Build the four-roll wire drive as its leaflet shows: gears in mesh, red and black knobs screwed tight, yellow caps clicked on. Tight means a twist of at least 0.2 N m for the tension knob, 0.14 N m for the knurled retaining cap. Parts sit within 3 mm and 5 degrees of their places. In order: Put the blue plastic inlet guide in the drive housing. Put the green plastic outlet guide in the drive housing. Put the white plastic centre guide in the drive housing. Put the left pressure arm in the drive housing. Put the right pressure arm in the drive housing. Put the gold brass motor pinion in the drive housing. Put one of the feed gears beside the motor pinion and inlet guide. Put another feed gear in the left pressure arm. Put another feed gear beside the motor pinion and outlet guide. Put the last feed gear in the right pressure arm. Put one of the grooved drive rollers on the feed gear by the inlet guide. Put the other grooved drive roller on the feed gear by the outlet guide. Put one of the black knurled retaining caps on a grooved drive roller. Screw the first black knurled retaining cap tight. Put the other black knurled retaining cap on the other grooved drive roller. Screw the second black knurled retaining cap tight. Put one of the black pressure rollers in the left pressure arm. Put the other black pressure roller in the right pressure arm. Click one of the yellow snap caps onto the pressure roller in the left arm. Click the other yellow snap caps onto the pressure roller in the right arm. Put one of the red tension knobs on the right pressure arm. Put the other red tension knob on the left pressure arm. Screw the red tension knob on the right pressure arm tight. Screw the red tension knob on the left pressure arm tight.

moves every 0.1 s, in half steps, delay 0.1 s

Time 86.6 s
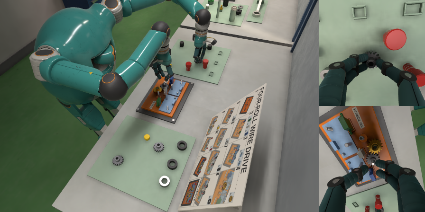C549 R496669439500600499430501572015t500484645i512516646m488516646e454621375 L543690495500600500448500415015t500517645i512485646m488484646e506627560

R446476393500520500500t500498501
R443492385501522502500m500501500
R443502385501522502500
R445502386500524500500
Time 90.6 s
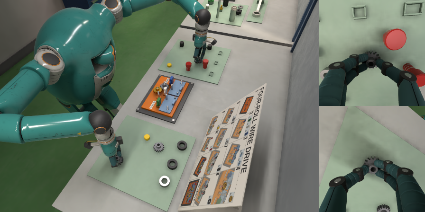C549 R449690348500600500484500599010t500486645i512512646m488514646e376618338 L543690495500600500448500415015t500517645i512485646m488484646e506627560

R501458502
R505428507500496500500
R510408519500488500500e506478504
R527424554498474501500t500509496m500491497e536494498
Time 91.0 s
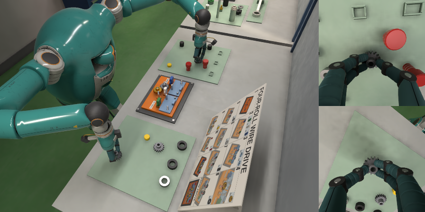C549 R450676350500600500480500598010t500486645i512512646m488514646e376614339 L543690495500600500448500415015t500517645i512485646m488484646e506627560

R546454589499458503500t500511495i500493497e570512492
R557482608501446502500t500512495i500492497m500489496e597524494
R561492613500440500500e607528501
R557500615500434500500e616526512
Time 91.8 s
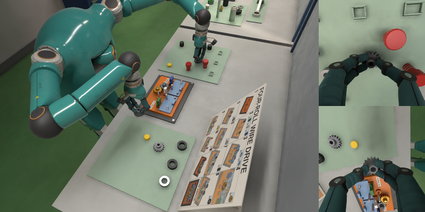C549 R474670397500600500410500545009t500487645i512512646m488514646e422624345 L543690495500600500448500415015t500517645i512484646m488484646e506627560

R559500614500440500500e609508567
R558502612500448500500e599502575
R553504606500456500500
R539514577502474499500
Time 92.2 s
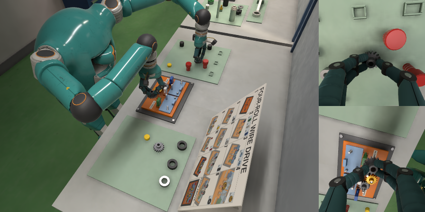C549 R487671421499600499400499505009t500487645i512512646m488514646e444625362 L543690495500600500448500415015t500517645i512485646m488484646e506627560

R523524544502488499500
R510518518
R504506505
hold
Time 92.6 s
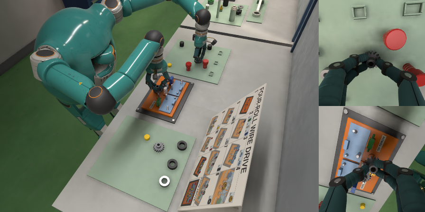C549 R490674427500600500400500500009t500487645i512512646m488514646e448627366 L543690495500600500448500415015t500517645i512485646m488484646e506627560

hold
R501502497
R503504497
R502510499
R502516499
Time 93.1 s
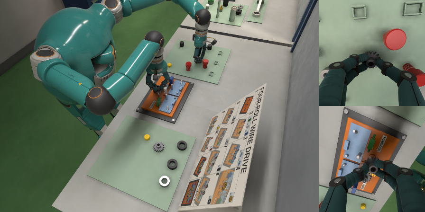C549 R490675427500600500400500500009t500487645i512512646m488514646e448628366 L543690495500600500448500415015t500517645i512485646m488484646e506627560

R500526500
R500532500
R503530501
R503524501
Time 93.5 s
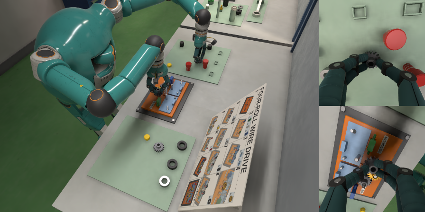C549 R490681427500600500400500500009t500487645i512512646m488514646e448632366 L543690495500600500448500415015t500517645i512485646m488484646e506627560

R500522500
R500520500
R500512500
hold
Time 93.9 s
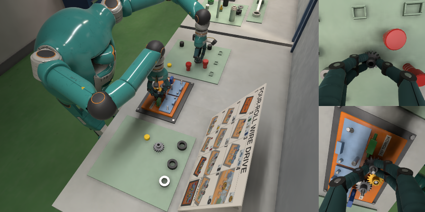C549 R490685427500600500400500500009t500487645i512512646m488514646e448634366 L543690495500600500448500415015t500517645i512485646m488484646e506627560

hold
Rt500508497i500494498m500491497 L498502501t500499500i500501500m500502500
Rt500503499i500498499m500497499 Lt500495499i500504499m500505499
Rt500499500i500501500m500501500 L500500500t500491497i500507498m500508498
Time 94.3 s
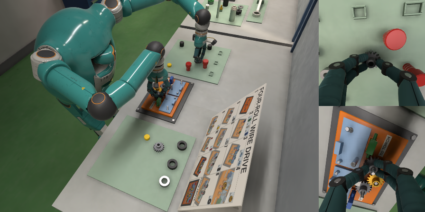C549 R490685427500600500400500500009t500486645i512512646m488514647e448634366 L543690495500600500448500415015t500516645i512485646m488484646e506627560

R500496500t500498500i500502500m500502500 Lt500489496i500508497m500510497
R500482500t500498500i500503500m500503500
R500464500 Lt500489496i500507498m500511497
R500436494500508500500t500499500i500502500m500501500 Li500506498m500511496
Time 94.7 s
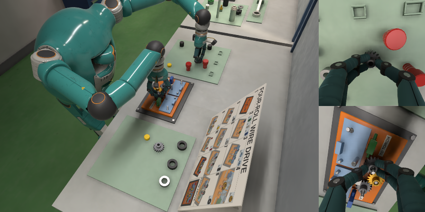C549 R490681427500600500400500500015t500484645i512515646m488517647e448632366 L543690495500600500448500415010t500514645i512489645m488486646e506627560

R501418482500520500500t500499500i500502500e493448494
R499430446500548500500t500498500 Lt500489495
R499456409500576500500
R498480392501592502500
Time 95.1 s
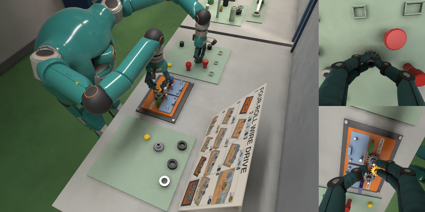C549 R490668418500600500404500526018t500482645i512517646m488517647e442623360 L543690496500600500448500415009t500514645i512489645m488486646e506627560

R499494394501596502500 L500498500
R499500400500598500500e445490458 L500482500
R499500405498598501500e448490463 L500462500498502501500
R497500406498598501500e453492470 L496434495498504501500
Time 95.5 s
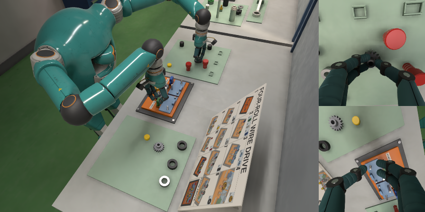C549 R490666396500600500446500584018t500481645i512517646m488517647e430621350 L543688495500600500448500415009t500514645i512489645m488486646e506625561

R498502403500600500500e454494474 L489414485500510500500
R499502396500598500500e455494476 L469426452500524500500
R498506392500594500500e458498479 L449454421500538500500
R499536409500576500500e466514482 L438480405500550500500
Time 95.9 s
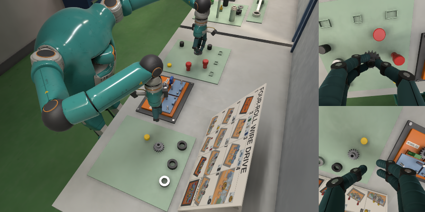C549 R489667371500600500526500597018t500481645i512517646m488517647e420621345 L537672486500600500434500425009t500514645i512489645m488486646e508621555

R500562433499554498500e475520487 L436490399500558500500
R500568463500528500500 L434500400501560502500
R501552487500510500500 L434500400500562500500
R500532500 L432502401498562501500
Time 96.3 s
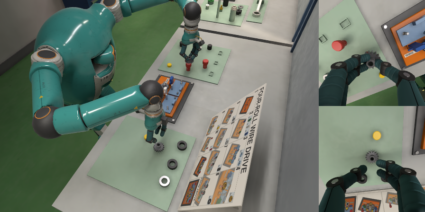C549 R489680361500600501550500586019t500481645i512517646m488517647e417625343 L522671464500600500407500462009t500514645i512489645m488486646e513622538

L434500400498558501500
L435500404500548500500
L440504410500538500500e497498410
L457514434498524501500
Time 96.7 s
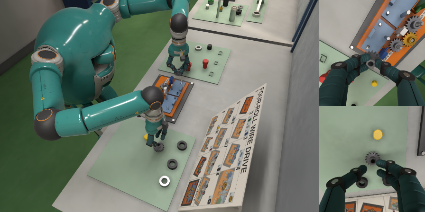C549 R489681361500600500550500587019t500481645i512517646m488517647e417626343 L508671443500600500400500499009t500514645i512489645m488486646e513622518

L475522463498510501500
L490518487
L497506497500500500500
hold
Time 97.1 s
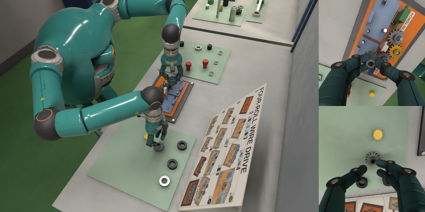C549 R489681361500600500550500587019t500481645i512517646m488517647e417626343 L504675438500600500400500503009t500514645i512489645m488486646e513624513

hold
R500522500 L501504497
R499544503 L500506496500502500500
R499552503500498500500 L498510496
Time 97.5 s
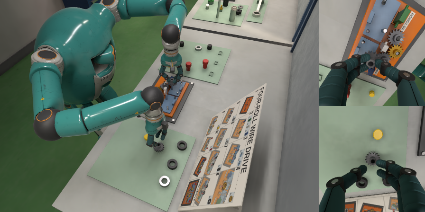C549 R489684361500600500550500587019t500481645i512517646m488517647e417628343 L504675438500600500400500504009t500514645i512489645m488486646e513624512

R500542500 L499514498
R500524500 L500522500
L501528502
L500526500
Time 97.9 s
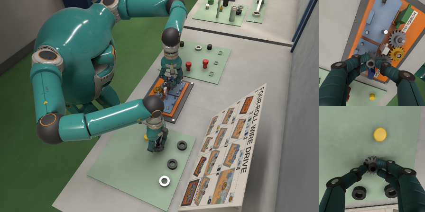C549 R489691362500600500549500587018t500481645i512517646m488517647e417631343 L504679438500600500400500504009t500514645i512489645m488486646e513627512

L500520500
Rm500501500 L500518500
L500518500
L500510500
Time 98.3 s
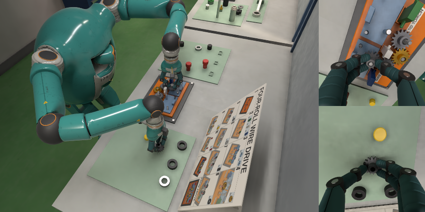C549 R489691362500600500549500587018t500481645i512517646m488517646e417631343 L504684438500600500400500504009t500514645i512489645m488486646e513629512

hold
L500500500
hold
Rt500504500i500497500m500497500 Lt500492497i500504499m500509497
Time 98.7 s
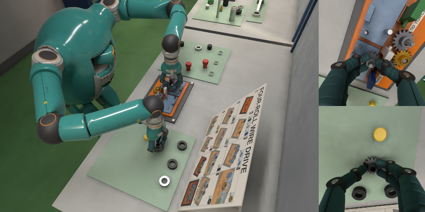C549 R489691361500600500549500587018t500481645i512517646m488517646e417631343 L504685438500600500400500504009t500514645i512489645m488486646e513629512

R500502500t500505500i500496500m500496500 Lt500497499i500501500m500503499
Rt500502500m500496500 L500498500t500501500i500499500m500499500
Ri500501500m500499500 Lt500502500i500498500m500498500
R500504500t500506498i500497499m500497499 L500496500t500503500i500497500m500497500
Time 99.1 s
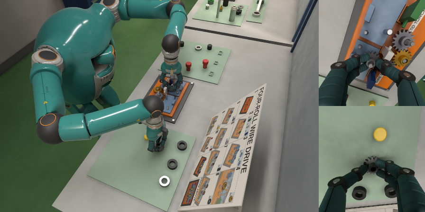C549 R489691361500600500549500587015t500483646i512515647m488515647e417631343 L504685438500600500400500504013t500516645i512487646m488485647e513629512

Rt500511495i500493497m500493497 L501480502
Rt500514494i500491497m500491497 L503462507500498500500
Rm500491497 L517452536500492500500i500498500m500499500
L536452570500484500500t500501500i500497500m500499500
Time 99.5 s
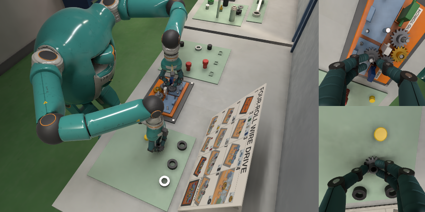C549 R489691361500600500549500587014t500484645i512514646m488515646e417631343 L506678441500600500400500502017t500518645i512485646m488482647e513626516

L548470599500474500500
L555488614500466500500
L557498619501460502500i500499501
R503500501 L559500618501456502500e479486609
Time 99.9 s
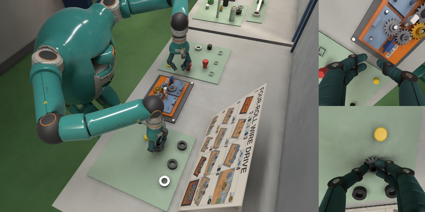C549 R489691361500600500549500587014t500484645i512514646m488515646e417631343 L517674464500600499403500478020t500519645i512482646m488482647e513623539

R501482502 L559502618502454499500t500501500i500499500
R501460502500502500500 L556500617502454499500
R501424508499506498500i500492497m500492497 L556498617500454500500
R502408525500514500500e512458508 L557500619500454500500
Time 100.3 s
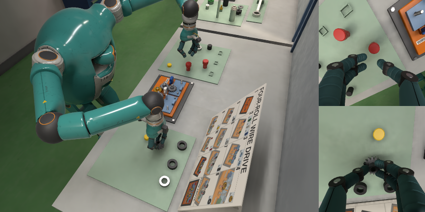C549 R489683362500600500551500586010t500487644i512513646m488514646e417627343 L530674490500600499416500446021t500520645i512482646m488482647e505620561

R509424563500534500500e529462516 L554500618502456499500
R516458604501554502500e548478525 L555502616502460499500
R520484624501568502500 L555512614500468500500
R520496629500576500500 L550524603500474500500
